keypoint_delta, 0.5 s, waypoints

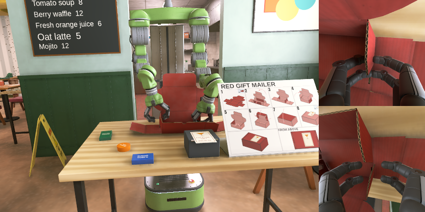R -13 309 1045, 20 97 10, -98 21 -2, 39, tips 18 -27 131, 18 28 131, -18 27 131, -18 -28 131. L 207 354 1064, -22 94 24, 97 20 12, 0, tips 18 8 129, 18 -6 131, -18 -5 129, -18 5 129. Base. Camera 368, -1 22 98, 100 4 0

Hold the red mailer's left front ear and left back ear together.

R503521500487503499515497499t500506500i500490500m500491500r500509500 L500503501500500500500500500t500488493i501523481m500519486r500481487 B500500500
